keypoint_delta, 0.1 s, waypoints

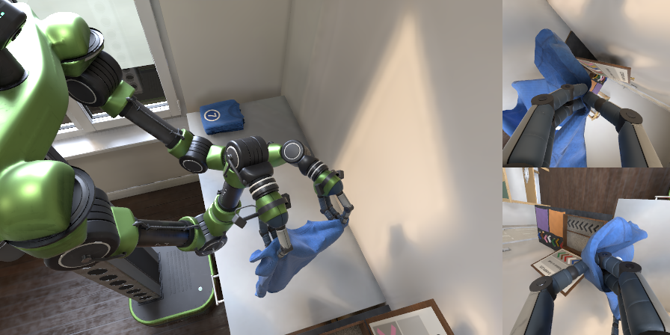R 68 630 191, 20 81 -55, -42 58 70, 0, tips 0 -4 141, 12 6 144, -12 7 145. L 267 753 321, 41 61 -68, 53 -76 -36, 0, tips 0 5 142, 12 -7 145, -12 -7 145. Base. Camera 1925, 0 83 56, 100 -1 0

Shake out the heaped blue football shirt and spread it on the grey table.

R490509480497502503498502503t500513493i500490496m500488495 L515478467498503501498503502t500487493i500513494m500511495 B500500500
